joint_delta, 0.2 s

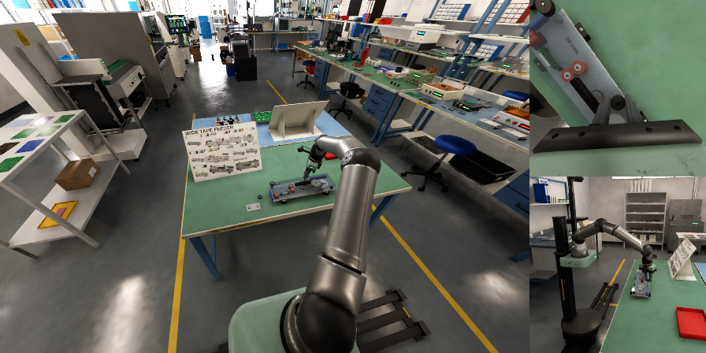R joints 40 63 29 62 -17 58 -78, 670 -252 881, 10 18 -98, 88 -48 0, 25. Torso joints 551. Base. Camera 13 132 1566, 70 -16 -70, -22 -98 0

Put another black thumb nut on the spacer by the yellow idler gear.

R499505499500499495499475 B500500500
